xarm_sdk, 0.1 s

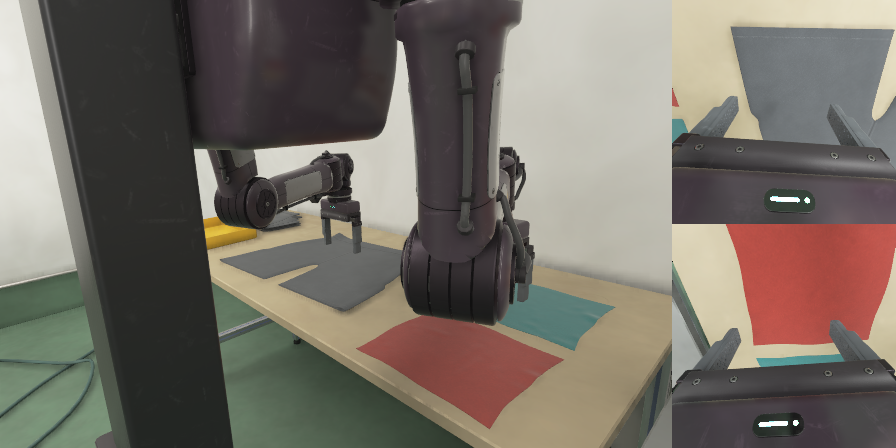R 440 -57 163, 0 0 -100, 0 100 0, 110. L 474 391 141, 0 0 -100, 0 100 0, 110. Base. Camera -191 -405 455, 61 75 -24, 77 -64 -5
right.set_servo_cartesian([439.7, -57.0, 163.1, -179.8, -0.1, -180.0])
right.set_gripper_position(850)
left.set_servo_cartesian([474.5, 391.0, 140.9, -179.8, -0.1, 180.0])
left.set_gripper_position(850)
base.move(0.0, 0.0, 0.0)

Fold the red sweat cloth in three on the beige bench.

right.set_servo_cartesian([439.7, -57.0, 139.5, -179.8, -0.2, -180.0])
left.set_servo_cartesian([474.5, 391.0, 117.8, -179.8, -0.2, 180.0])
base.move(0.0, -0.1, 0.0)
